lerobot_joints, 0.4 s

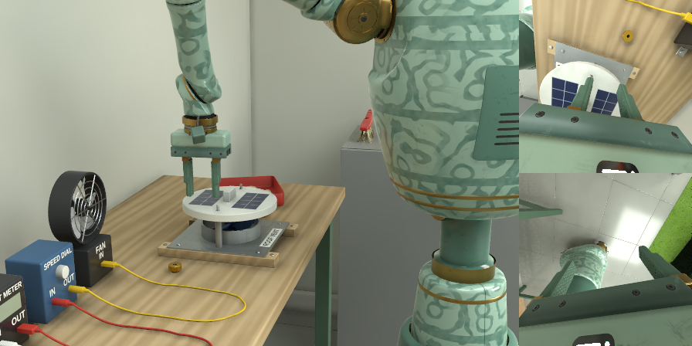R joints 7 -2 12 94 135 122 126, 372 -294 -9, 0 0 -100, 0 -100 0, 110. L joints 17 117 -76 126 85 -32 3, 140 512 143, 0 0 -100, 44 90 0, 42. Torso joints 473. Base. Camera -1179 735 545, 93 -24 -27, -25 -97 -1
{"right_j1.pos": 7.1, "right_j2.pos": -2.1, "right_j3.pos": 11.6, "right_j4.pos": 94.3, "right_j5.pos": 134.7, "right_j6.pos": 122.3, "right_j7.pos": 125.9, "right_grip.pos": 100, "left_j1.pos": 17.0, "left_j2.pos": 117.4, "left_j3.pos": -76.3, "left_j4.pos": 126.5, "left_j5.pos": 85.5, "left_j6.pos": -31.6, "left_j7.pos": 3.0, "left_grip.pos": 38, "t1.pos": 472.6, "forward.pos": 0.0, "left.pos": 0.0, "turn_left.pos": 0.0}

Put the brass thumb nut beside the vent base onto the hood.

{"right_j1.pos": 7.1, "right_j2.pos": -2.1, "right_j3.pos": 11.5, "right_j4.pos": 94.4, "right_j5.pos": 134.7, "right_j6.pos": 122.4, "right_j7.pos": 125.9, "right_grip.pos": 100, "left_j1.pos": 15.9, "left_j2.pos": 111.8, "left_j3.pos": -88.5, "left_j4.pos": 111.4, "left_j5.pos": 97.5, "left_j6.pos": -17.3, "left_j7.pos": -20.8, "left_grip.pos": 38, "t1.pos": 472.3, "forward.pos": -0.1, "left.pos": 0.2, "turn_left.pos": 0.0}
